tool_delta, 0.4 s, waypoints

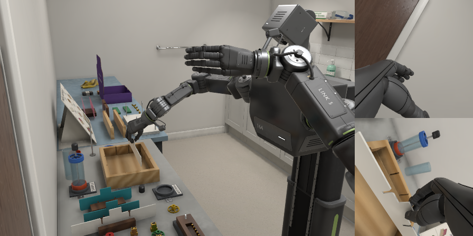R -193 532 1287, -21 88 43, -92 -3 -38, 1, tips 12 32 105, 19 46 105, 5 45 105, -8 34 53, -18 33 48. L 56 101 741, -80 15 58, 60 30 74, 81, tips 13 10 103, 18 -89 104, 3 -89 105, -11 -90 102, -24 -88 86. Base. Camera 1535, 0 32 95, 100 0 0

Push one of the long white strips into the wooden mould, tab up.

R498503510502500502499t500502499i500499500m500499500r500500500l500500500 L500500500500500500500 B500500500
